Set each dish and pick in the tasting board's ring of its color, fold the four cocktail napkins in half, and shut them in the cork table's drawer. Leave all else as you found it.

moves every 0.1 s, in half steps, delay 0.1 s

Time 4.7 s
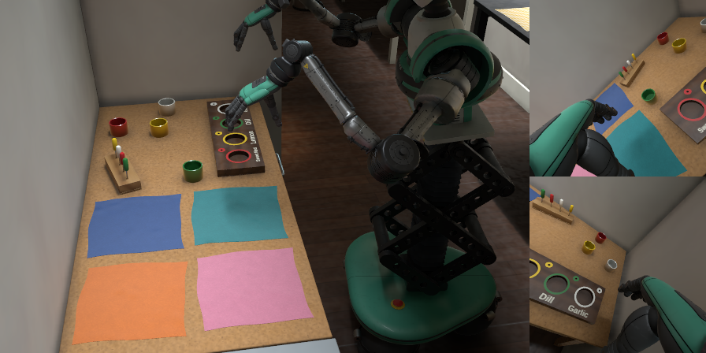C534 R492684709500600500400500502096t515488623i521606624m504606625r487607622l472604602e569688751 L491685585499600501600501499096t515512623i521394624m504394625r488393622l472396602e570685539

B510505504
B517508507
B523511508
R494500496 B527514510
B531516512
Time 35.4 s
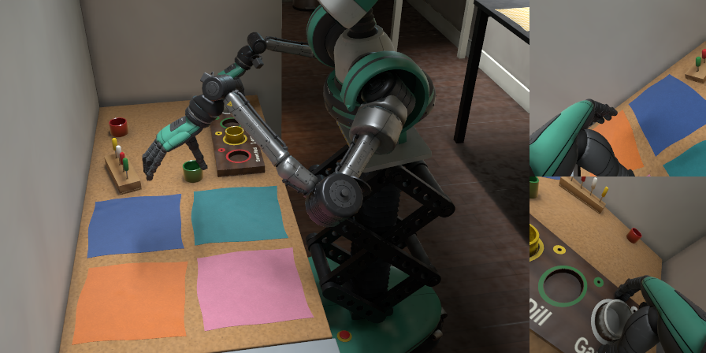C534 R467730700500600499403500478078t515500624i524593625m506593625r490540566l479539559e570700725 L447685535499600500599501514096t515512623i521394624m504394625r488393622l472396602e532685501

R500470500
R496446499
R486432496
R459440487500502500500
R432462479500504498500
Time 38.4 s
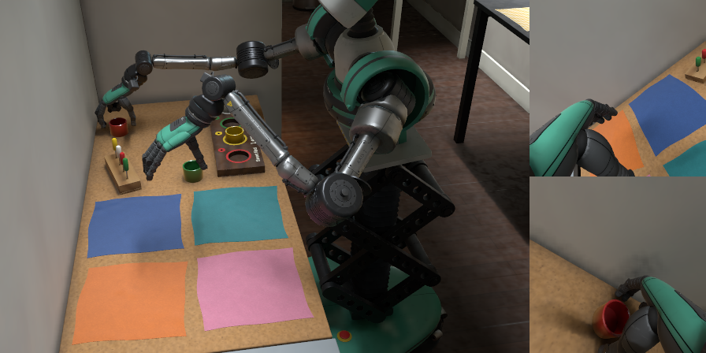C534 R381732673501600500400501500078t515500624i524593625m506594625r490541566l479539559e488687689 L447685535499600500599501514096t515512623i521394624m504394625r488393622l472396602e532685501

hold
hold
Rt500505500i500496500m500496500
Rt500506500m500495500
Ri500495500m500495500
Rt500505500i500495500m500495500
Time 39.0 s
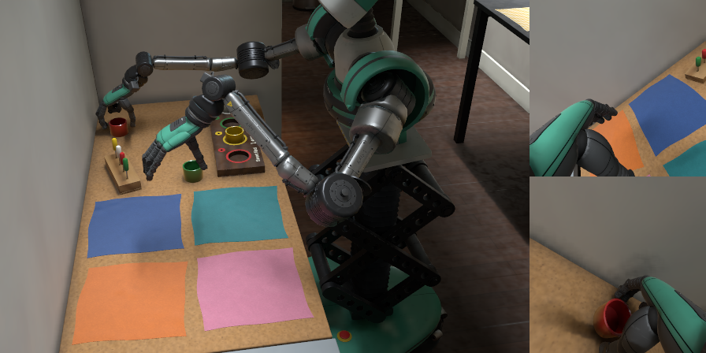C534 R381732673500600500400500500070t515504624i524590625m506590625r490541566l479539559e489688689 L447685535499600500599501514096t515512623i521394624m504394625r488393622l472396602e532684501

Rt500505500i500495500m500495500
Rt500505500i500495500m500495500
Rt500505500i500495500m500495500
Rt500505500i500495500m500495500
Rt500504500i500495500m500495500
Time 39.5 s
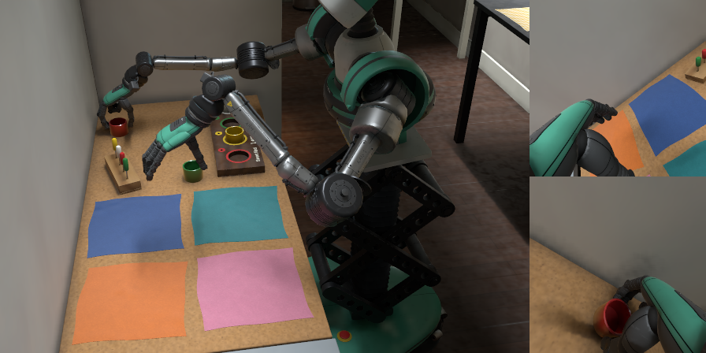C534 R381732673500600500400500500056t515511624i524582625m506583625r490541566l479539559e489688689 L447685535499600500599501514096t515512623i521394624m504394625r488393622l472396602e532684501

Rt500504500i500495500m500495500
Rt500499500i500495500m500499500
Rt500503500i500499500m500499500
Rt501510499i500497499m500496499r500500498l500501498
Rt501516498i499495499m500493498r500500497l501500497
Rl501501497
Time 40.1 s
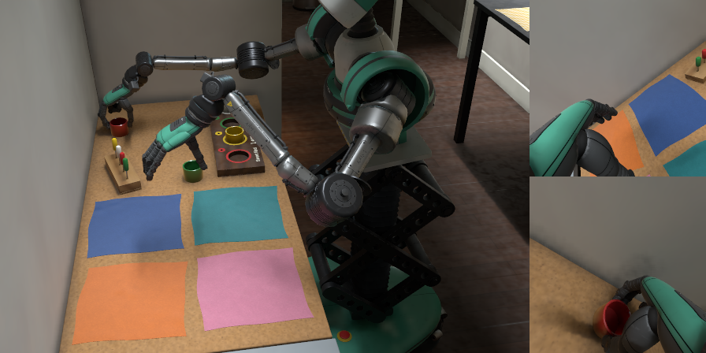C534 R381732673500600500400500500050t515514624i524579625m506579625r490541565l478539558e489688689 L447685535499600500599501514096t515512623i521394624m504394625r488393622l472396602e532684501

Rt501515498i499492499m500492498r500500497l501501497
Rr500500497
Rl500500498
Rr500500497l500500498
hold
Rr500501497l500501498
hold
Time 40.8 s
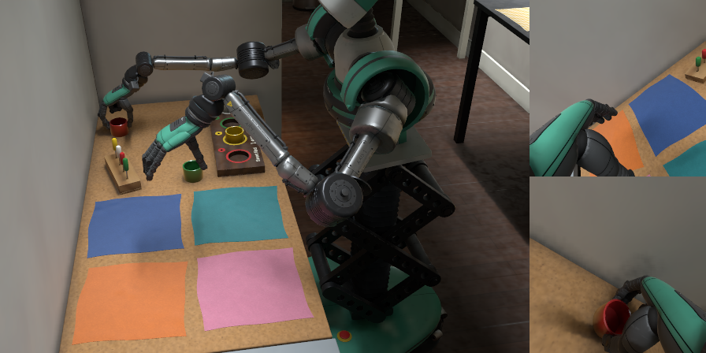C534 R381732673500600500400500500049t515514624i524578625m506579625r490541559l479540553e489688689 L447685535499600500599501514096t515512623i521394624m504394625r488393622l472396602e532684501

R500498500
Rr499501498l500501498
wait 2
R500484500
R502470500
R502444498
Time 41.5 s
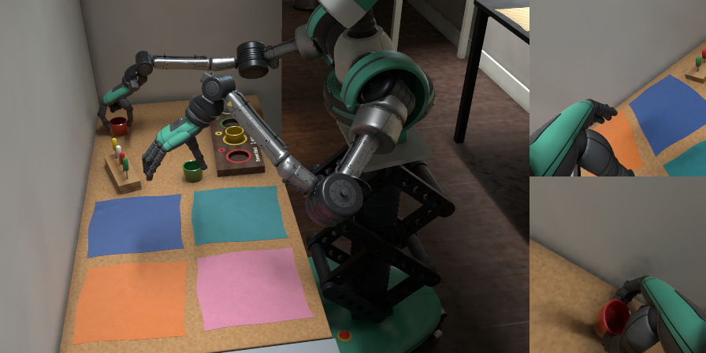C534 R381730673500600500400500500049t515514624i524578625m506579625r490542556l478542551e488688689 L447685535499600500599501514096t515512623i521394624m504394625r488393622l472396602e532685501

R509428495
R527428486500498500500
R546446479500494500500
R557472473500484500500e526518543
R559488471500474500500
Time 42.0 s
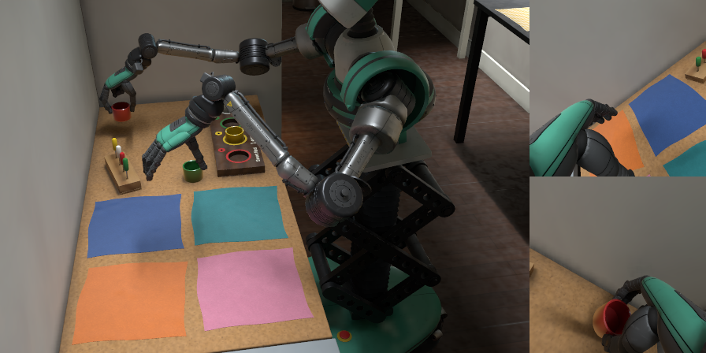C534 R387716670500600500400500497049t515514624i524578625m506579625r490542556l478542551e490687694 L447685535499600500599501514096t515512623i521394624m504394625r488393622l472396602e532684501

R568498466500470498500
R579500462498472498500
R585500459498472498500
R588502457498472498500
R588500457500472498500
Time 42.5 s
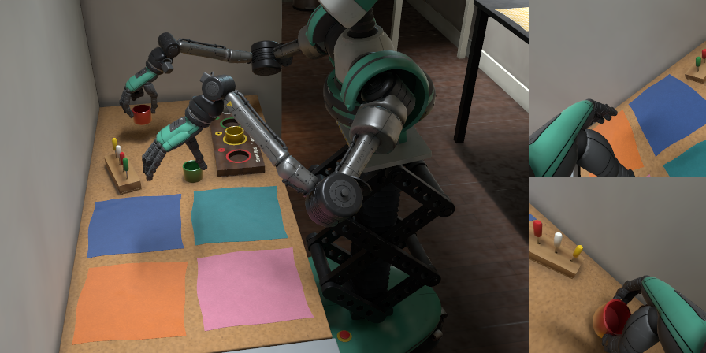C534 R408715660499600500404500471049t515514624i524578625m506579625r490542556l478542551e501694706 L447685535499600500599501514096t515512623i521394624m504394625r488393622l472396602e532685501

R588500457498472498500
R588500457498472498500
R588502457498472498500t500515498r500501500
R588500457500474498500
R586500457498474498500
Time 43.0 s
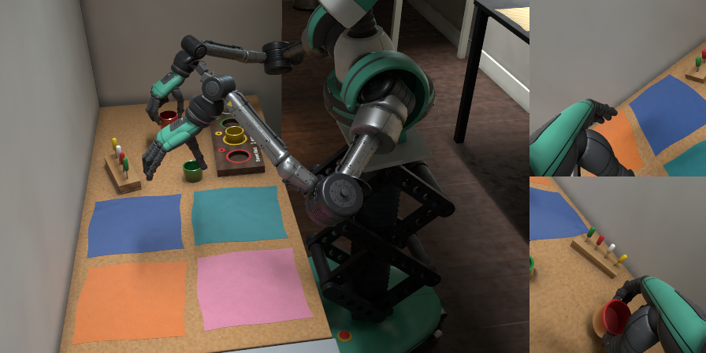C534 R427715650500600501412500452049t515514624i524578625m506579625r490542556l478542551e508696713 L447685535499600500599501514096t515512623i521394624m504394625r488393622l472396602e532685501

R586500457498472498500
R585500459498472500500
R587500459500472500500
R588498457500472498500
R586498457500472498500
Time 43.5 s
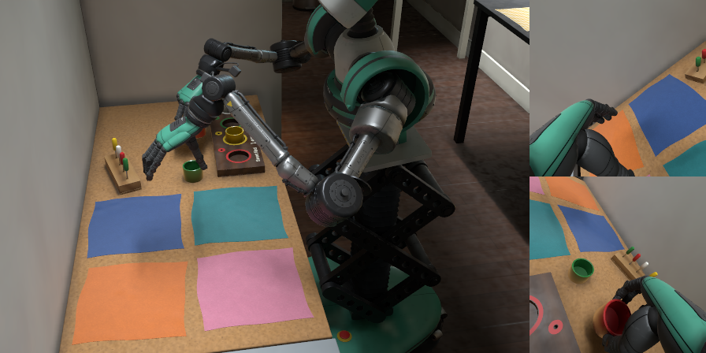C534 R449715640499600501426500433049t515514624i524578625m506579625r490543556l478542551e515697718 L447685535499600500599501514096t515512623i521394624m504394625r488393622l472396602e532685501

R586500457498474498500
R586500459498474498500
R583500461500474498500
R574500465500474500500
R559506471498478500500
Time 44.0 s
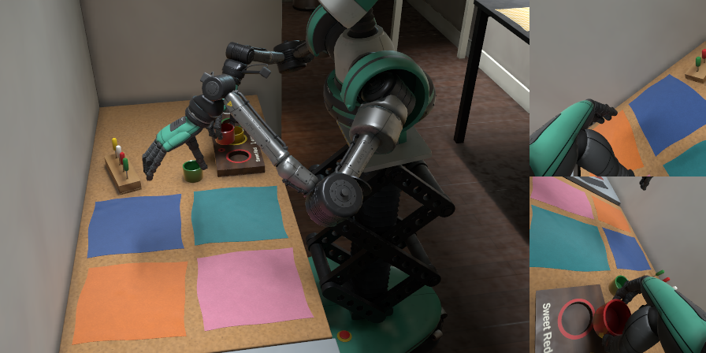C534 R470715630500600501443500418049t515514624i524578625m506579625r490543556l478542551e518698719 L447685535499600500599501514096t515512623i521394624m504394625r488393622l472396602e532685501

R542524480498486498500
R524538488
R511536494
R502524498
R500512500
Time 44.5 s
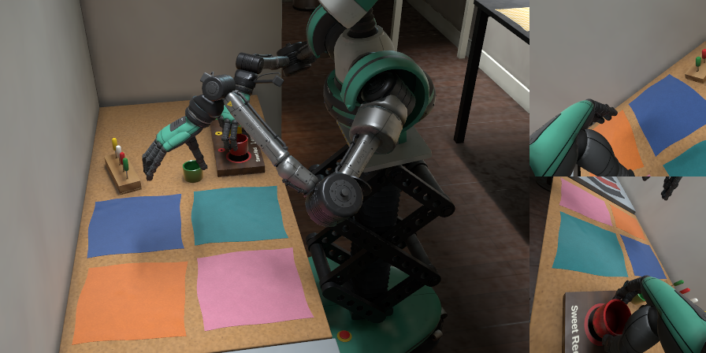C534 R478722626501600500450500413049t515514624i524578625m506579625r490543556l478542551e522700719 L447685535499600500599501514096t515512623i521394624m504394625r488393622l472396602e532685501

hold
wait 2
R500500500
R500502500
R500506500
R500510500
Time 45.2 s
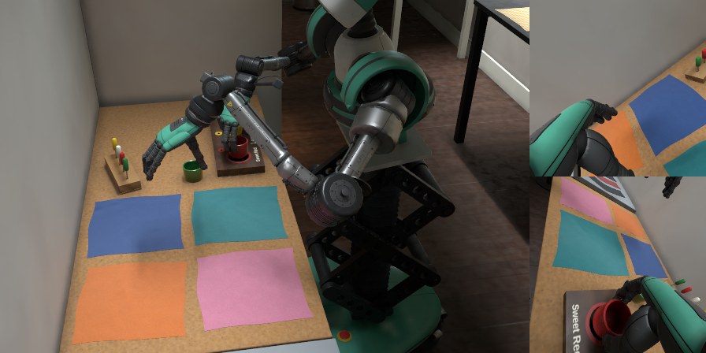C534 R478723626501600500450500413049t515514624i524578625m506579625r490543556l478542551e523701720 L447685535499600500599501514096t515512623i521394624m504394625r488393622l472396602e532685501

R500512500
R500512500
R500512500
R500510500
R500510500
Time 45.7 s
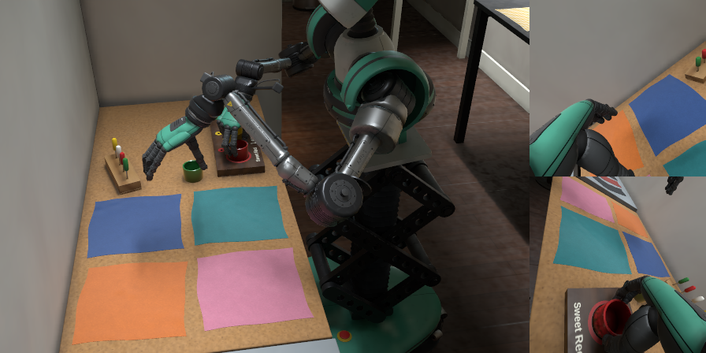C534 R478727626501600500450500413049t515514624i524578625m506579625r490543556l478542551e524701720 L447685535499600500599501514096t515512623i521394624m504394625r488393622l472396602e532685501

R500510500
R502512500
R502510500
R502508500
R500498500
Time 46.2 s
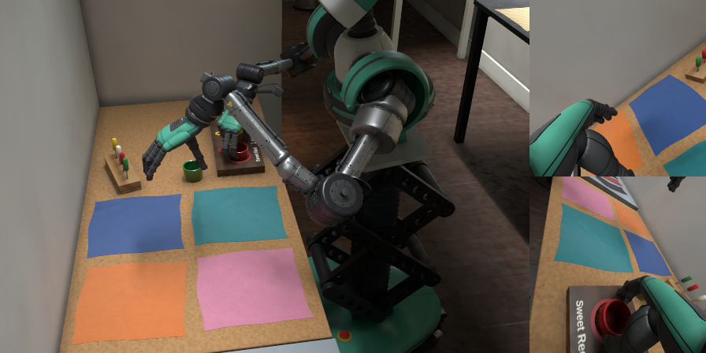C534 R478729626501600500450500413049t514514624i524578625m506579625r490543556l478542551e525702720 L447685535499600500599501514096t515512623i521394624m504394625r488393622l472396602e532685501

R500498500
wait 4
R500500500t502514498i500494499m500493499
Rt501506500i500497500m500497500
Rt500499500i500501500m500501500
hold
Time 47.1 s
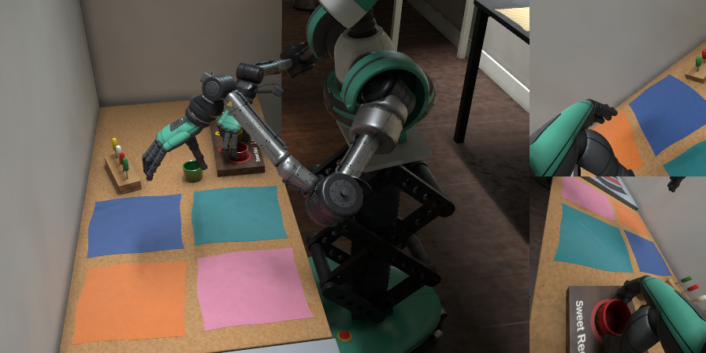C534 R478729626501600500450500413051t515513624i524579625m506580625r490543556l478542551e525702720 L447685535499600500599501514096t515512623i521394624m504394625r488393622l472396602e532685501

Rt500498500i500502500m500502500
Rt500498500i500502500m500502500
Rt500496500i500504500m500504500
Rt500491500i500509500m500509500r500500503l500498504
Rt500489500i500512500m500511500r500499504l500499503
Rm500509500r500498507l501498506
Rr500499504l501499503
Rr500501504l500500502
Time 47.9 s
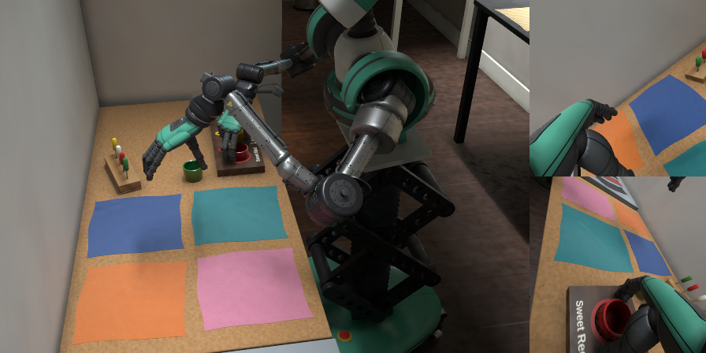C534 R478729626501600500450500413075t514502624i524592625m506592625r490542560l478540554e525702720 L447685535499600500599501514096t515512623i521394624m504394625r488393622l472396602e532685501

Rr500500502l500500502
Rr500500502
hold
Rr500499501l500500502
Rr500499501
Rl501500501
R500496500r500500501
R500488500r500500501
